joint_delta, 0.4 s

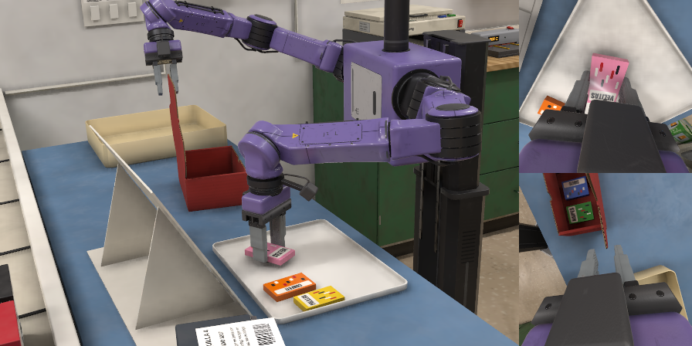R joints 112 36 84 63 -18 -113 -21, 603 -182 1110, 0 43 -90, 100 -2 -1, 29. L joints 108 74 69 100 -53 -104 8, 488 400 906, 0 0 -100, -76 -65 0, 48. Torso joints 699. Base. Camera 749 1532 1481, -20 -92 -34, -97 23 -5

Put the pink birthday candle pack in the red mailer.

R500499500499500500500500 L542496504493549441526490 B500500500
